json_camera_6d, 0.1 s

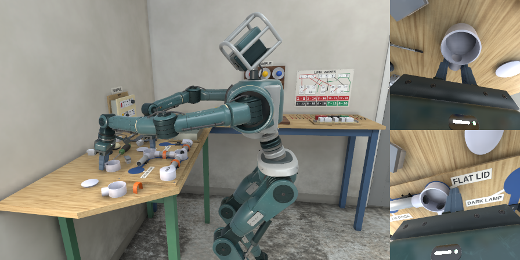R -211 102 1164, 4 96 26, 19 -27 94, 0. L -408 158 1027, -21 94 27, -6 27 -96, 29. Base. Camera 1277, -4 -96 -26
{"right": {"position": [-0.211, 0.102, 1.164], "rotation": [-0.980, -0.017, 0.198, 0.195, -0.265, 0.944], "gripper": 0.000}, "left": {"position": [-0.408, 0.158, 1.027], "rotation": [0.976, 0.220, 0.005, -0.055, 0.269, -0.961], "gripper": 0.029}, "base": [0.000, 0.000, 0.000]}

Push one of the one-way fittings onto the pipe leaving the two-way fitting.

{"right": {"position": [-0.211, 0.102, 1.164], "rotation": [-0.980, -0.017, 0.198, 0.195, -0.265, 0.944], "gripper": 0.000}, "left": {"position": [-0.408, 0.154, 1.026], "rotation": [0.976, 0.220, 0.005, -0.055, 0.269, -0.962], "gripper": 0.000}, "base": [0.000, 0.000, 0.000]}
